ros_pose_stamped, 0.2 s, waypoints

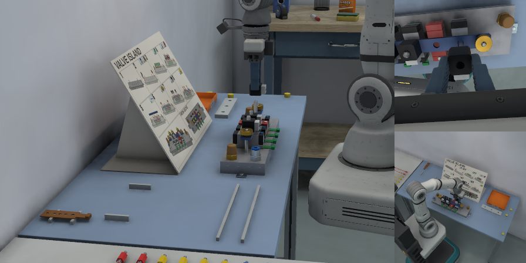R 377 -56 156, -1 0 -100, 22 -98 0, 29. Camera -178 1516 566, 40 -86 -31, -91 -41 -2
pose: {position: {x: 0.3775, y: -0.0557, z: 0.1555}, orientation: {x: -0.994, y: -0.108, z: 0.003, w: 0.001}}
gripper: {position: 0.0289}

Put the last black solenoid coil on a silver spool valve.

pose: {position: {x: 0.3773, y: -0.0567, z: 0.1443}, orientation: {x: -0.994, y: -0.108, z: 0.003, w: 0.001}}
gripper: {position: 0.0002}
